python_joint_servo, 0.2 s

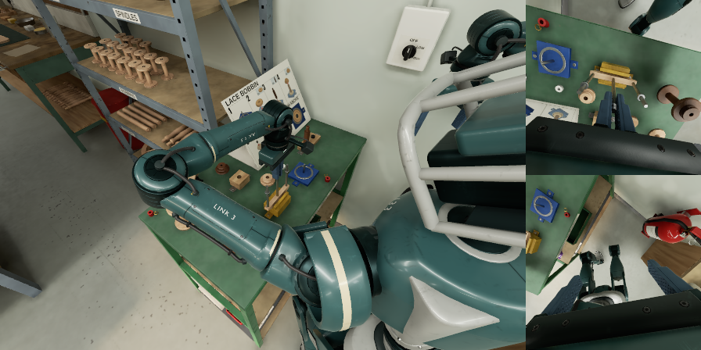R joints 149 44 -108 113 -43 98 -114, 310 -166 334, 0 0 -100, 0 -100 0, 110. L joints 125 52 -115 117 -70 84 -79, 391 216 169, 0 0 -100, -67 74 0, 7. Torso joints 363. Base. Camera -86 329 711, 66 -10 -74, -19 -98 -4
right.servo_j([2.602, 0.766, -1.883, 1.976, -0.743, 1.703, -1.994])
right.gripper.move(0.110)
left.servo_j([2.189, 0.913, -2.006, 2.043, -1.214, 1.470, -1.378])
left.gripper.move(0.007)
torso.move(0.363)
base.move(0.000, 0.000, 0.000)

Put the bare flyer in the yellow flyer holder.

right.servo_j([2.575, 0.738, -1.879, 1.984, -0.777, 1.661, -2.006])
right.gripper.move(0.070)
left.servo_j([2.192, 0.912, -2.014, 2.043, -1.214, 1.464, -1.380])
left.gripper.move(0.047)
torso.move(0.364)
